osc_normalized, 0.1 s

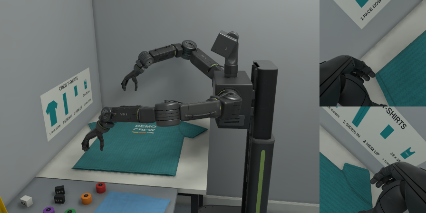R 603 -206 255, -1 0 -100, 100 -3 -1, 54, tips 13 9 105, 18 75 106, 3 77 105, -10 79 102, -24 80 90. L 680 255 106, 0 0 -100, -100 4 0, 54, tips 13 -9 105, 18 -75 106, 3 -77 105, -10 -79 102, -23 -80 90. Base. Camera 200 1500 775, 13 -93 -34, -99 -13 -3

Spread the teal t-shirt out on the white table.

[0.044, -0.062, -0.054, 0.000, 0.000, 0.000, -0.61, 0.000, 0.000, 0.000, 0.000, 0.000, 0.000, 0.000, 0.000, 0.000, 0.000, 0.000, 0.000, 0.000, 0.000, 0.000, 0.006, 0.001, -0.017, 0.000, 0.000, 0.000, -0.61, 0.000, 0.000, 0.000, 0.000, 0.000, 0.000, 0.000, 0.000, 0.000, 0.000, 0.000, 0.000, 0.000, 0.000, 0.000, 0.000, 0.000, 0.000]
